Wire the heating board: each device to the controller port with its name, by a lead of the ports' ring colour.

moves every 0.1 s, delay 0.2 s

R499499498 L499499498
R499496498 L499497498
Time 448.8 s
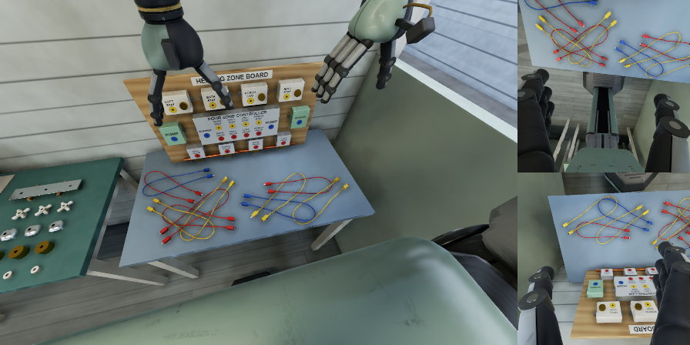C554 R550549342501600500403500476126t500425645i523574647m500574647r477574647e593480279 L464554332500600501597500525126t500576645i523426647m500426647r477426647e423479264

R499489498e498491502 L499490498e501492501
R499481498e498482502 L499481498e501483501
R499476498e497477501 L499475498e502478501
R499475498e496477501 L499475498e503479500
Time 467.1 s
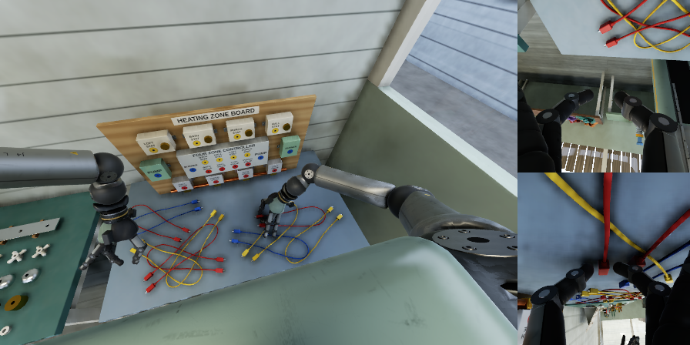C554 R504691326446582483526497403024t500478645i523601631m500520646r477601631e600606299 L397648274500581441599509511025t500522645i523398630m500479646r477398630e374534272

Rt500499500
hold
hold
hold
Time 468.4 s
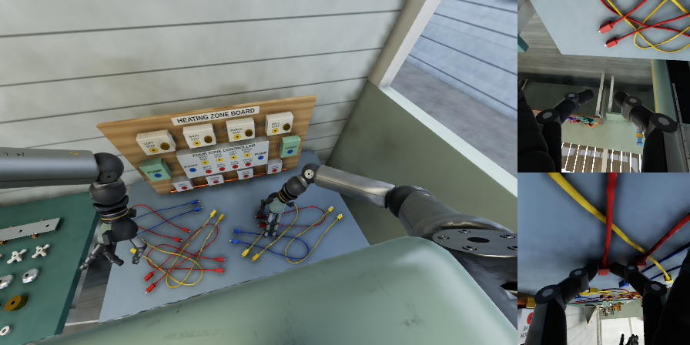C554 R504691326445582483527497404014t500483645i523600631m500515646r477600631e600606299 L397648274500581441599509511025t500522645i523398630m500479646r477398630e374534272

Rt500514494i500501499m500478489r500501499
R500499499t500527484i500498501m500460472r500498501
Rt500537474i500495504m500450455r500495504
Ri500494505m500451457r500494505
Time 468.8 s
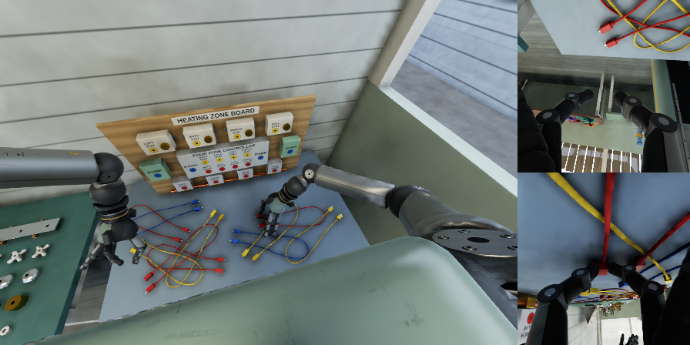C554 R504691326445582483527497404008t500485645i523599632m500512646r477599632e600606299 L397648274500581441599509511025t500522645i523398630m500479646r477398630e374534272

Rt500535476i500495504r500496503
Ri500495504r500497502
Rr500497502
hold
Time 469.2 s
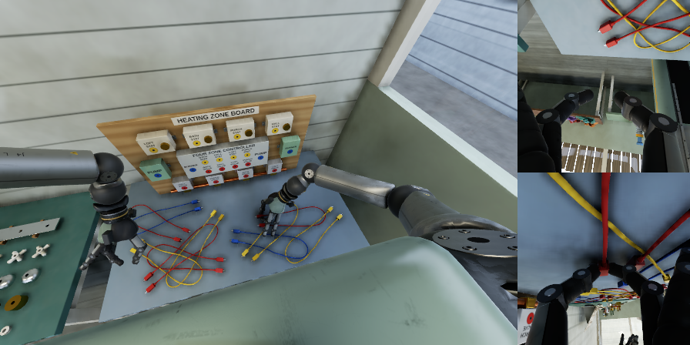C554 R504691326445582482527497404006t500487643i523594636m500512645r477591639e600605299 L397648274500581441599509511025t500522645i523398630m500479646r477398630e374534272

R500498500i500495503r500497502
R500491500501500501500
R502481501501502501500
R507467504499511501500i500494503
R512459509497522501500i500494504
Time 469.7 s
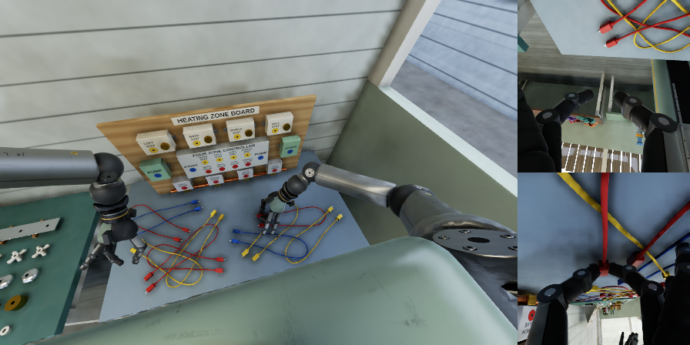C554 R504687326444581483526498403006t500487643i523589640m500512645r477588641e602604299 L397648274500581441599509511025t500522645i523398630m500479646r477398630e375534272

R517465516496532501500i500494503
R521476522496539502500
R523486526496544504500
R522495529496545505500i500497501
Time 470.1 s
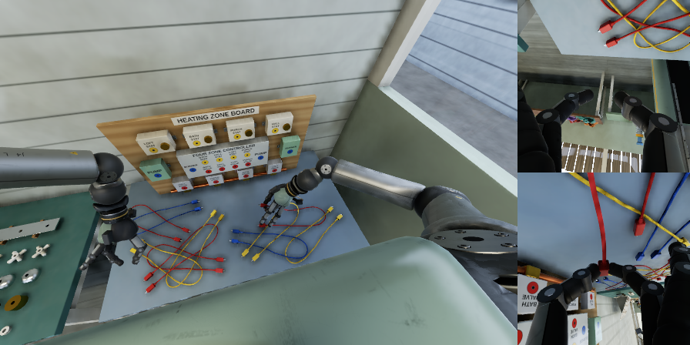C554 R510673334441580506481493402006t500487643i523582643m500512645r477588641e615598292 L397648274500581441599509511025t500522645i523398630m500479646r477398630e374534272

R520503531497544505500i500496502
R519508533498543505500
R516511535499540505500
R512512536499534504500
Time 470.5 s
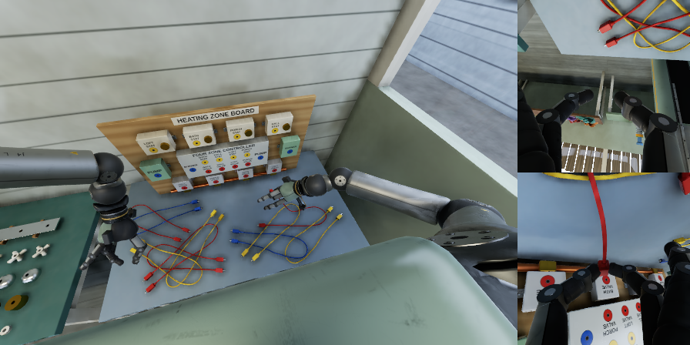C554 R519673347449578535431486429006t500487643i523579645m500512645r477588641e620597284 L397648274500581441599509511025t500522645i523398630m500479646r477398630e374534273

R506510529500520502500
R501507521501508501500
R499503511
R500500503
